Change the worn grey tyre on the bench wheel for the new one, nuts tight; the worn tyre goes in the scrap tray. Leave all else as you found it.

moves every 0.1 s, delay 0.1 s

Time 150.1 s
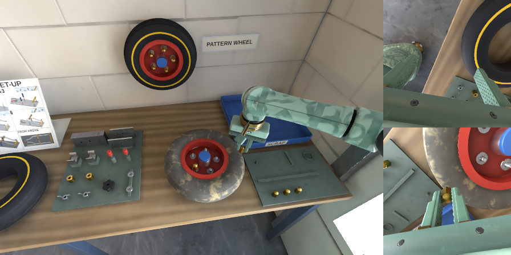C547 R555633341500600501414500550016e613564293 L357620279500600500469500595096e366540211 E491547

R565504477499547500500
R565503477500547500500
R565502478500547500500
R563504478500547500500
R560508479500546500500
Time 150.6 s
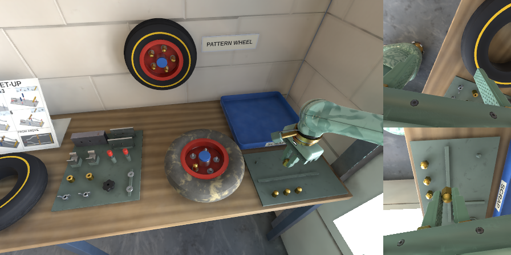C547 R594635327500600500495500600016e632554271 L357620279500600500469500595096e366540211 E491547

R552517482500544500500
R539529487500542500500
R524538492500536500500
R510543497500528500500e493515509
R502539499500520500500
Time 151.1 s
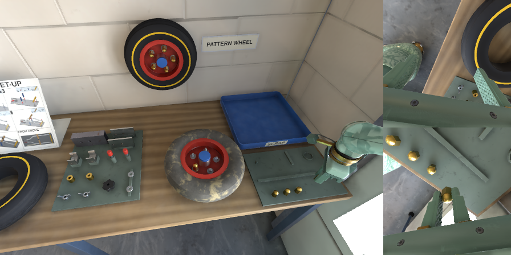C547 R612652321500600499563501577016e634555267 L357620279500600500469500595096e366540211 E491547

R499530500501514500500
R500521499501508500500
R500514500500503500500
R500507500
hold
